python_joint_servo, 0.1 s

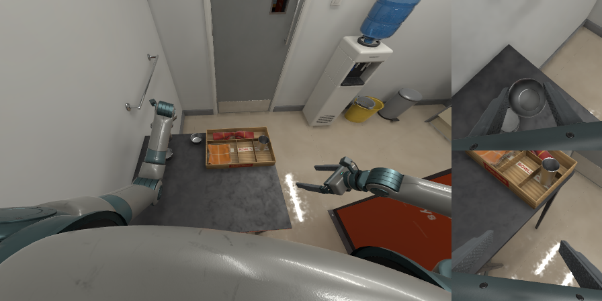R joints 52 81 -93 128 48 -30 17, 439 -338 981, 38 39 -84, 71 -70 0, 126. L joints 23 13 -1 93 -13 -100 55, 647 438 948, 25 44 -86, 88 -48 0, 64. Torso joints 914. Base. Head 7 57. Camera 124 7 1625, 53 7 -84, 12 -99 0
right.servo_j([0.906, 1.421, -1.621, 2.233, 0.834, -0.532, 0.291])
right.gripper.move(0.126)
left.servo_j([0.399, 0.220, -0.026, 1.626, -0.235, -1.738, 0.965])
left.gripper.move(0.064)
torso.move(0.914)
base.move(0.000, 0.000, 0.000)
head.move(0.120, 0.999)

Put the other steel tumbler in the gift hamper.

right.servo_j([0.905, 1.420, -1.621, 2.232, 0.833, -0.531, 0.292])
left.servo_j([0.375, 0.177, -0.094, 1.723, -0.234, -1.791, 0.923])
left.gripper.move(0.057)
